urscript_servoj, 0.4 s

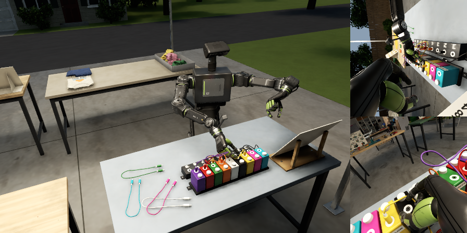R joints 81 14 -82 54 49 -31 102, 755 4 122, 34 74 -57, 91 -42 -1, 14, tips 15 27 125, 15 70 126, 7 43 74, -10 40 66, -22 40 59. L joints 94 49 -68 72 113 -66 -90, 631 244 276, 71 -9 -70, 13 99 -1, 13, tips 15 -27 124, 15 -67 125, 6 -44 74, -10 -40 66, -22 -39 60. Torso joints 359. Base. Camera 1755 -350 935, -87 3 -49, 5 100 -4
servoj([1.4138, 0.2471, -1.4389, 0.9473, 0.8620, -0.5429, 1.7845]) # right
rq_move(217) # right
set_thumb([0.015, 0.027, 0.125]) # right
set_index([0.015, 0.070, 0.126]) # right
set_middle([0.007, 0.043, 0.074]) # right
set_ring([-0.010, 0.040, 0.066]) # right
set_little([-0.022, 0.040, 0.059]) # right
servoj([1.6489, 0.8526, -1.1821, 1.2571, 1.9696, -1.1564, -1.5754]) # left
rq_move(220) # left
set_thumb([0.015, -0.027, 0.124]) # left
set_index([0.015, -0.067, 0.125]) # left
set_middle([0.006, -0.044, 0.074]) # left
set_ring([-0.010, -0.040, 0.066]) # left
set_little([-0.022, -0.039, 0.060]) # left
set_torso([0.359])
set_base([0.000, 0.000, 0.0000])

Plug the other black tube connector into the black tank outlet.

servoj([1.4716, 0.3438, -1.4609, 1.0572, 0.9992, -0.5935, 1.6804]) # right
rq_move(215) # right
set_index([0.014, 0.071, 0.126]) # right
set_middle([0.006, 0.043, 0.074]) # right
set_ring([-0.010, 0.040, 0.065]) # right
set_little([-0.021, 0.039, 0.060]) # right
servoj([1.6492, 0.8541, -1.1818, 1.2595, 1.9696, -1.1562, -1.5744]) # left
set_middle([0.006, -0.044, 0.073]) # left
set_little([-0.021, -0.039, 0.059]) # left
set_base([0.000, 0.000, -0.0002])
